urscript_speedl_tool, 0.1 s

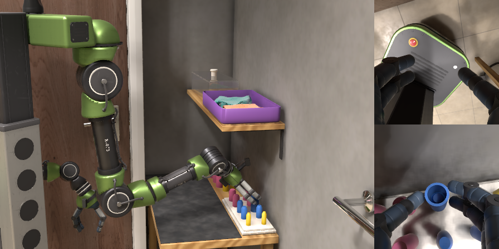R 239 664 1608, 70 71 4, 9 -3 -100, 30, tips 0 -24 145, 12 22 146, -12 23 147. L -371 836 1704, 0 100 0, 98 0 -18, 56, tips 0 37 145, 12 -36 147, -12 -36 146. Base. Camera 1480, 0 24 97, 100 0 0

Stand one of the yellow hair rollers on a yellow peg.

speedl(in_tool([0.000, 0.000, 0.000, 0.00, 0.00, 0.00]), a=5) # right
rq_move(185) # right
set_thumb([0.000, -0.009, 0.010]) # right
set_index([0.000, 0.000, 0.000]) # right
set_middle([0.000, 0.000, 0.000]) # right
speedl(in_tool([0.000, 0.000, 0.000, 0.00, 0.00, 0.00]), a=5) # left
rq_move(143) # left
set_thumb([0.000, 0.000, 0.000]) # left
set_index([0.000, 0.000, 0.000]) # left
set_middle([0.000, 0.000, 0.000]) # left
set_base([0.000, 0.000, 0.00])
